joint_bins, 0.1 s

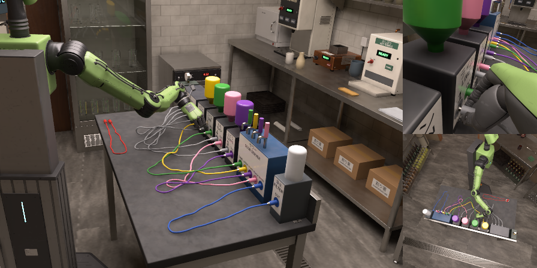R joints 16 48 65 -104 142, 349 -669 78, 10 -44 -89, -92 -38 8, 1, tips 13 36 124, 16 60 126, 6 45 62, -10 43 56. Torso joints 779. Base. Camera -1359 -571 845, 90 -5 -42, -3 -100 4

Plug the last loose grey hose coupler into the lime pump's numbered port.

129 127 126 130 127 0 126 117 133 126 139 134 128 128 128 128 128 128 128 128 128 128
